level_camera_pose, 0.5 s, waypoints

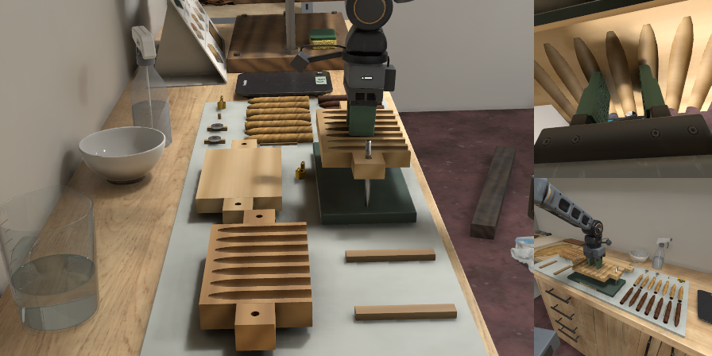R 133 435 1215, -6 100 -3, 1 3 100, 37. Base. Camera 557, -1 40 92, 100 3 0
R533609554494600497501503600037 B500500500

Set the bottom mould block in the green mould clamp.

R533609554494600496500504600001
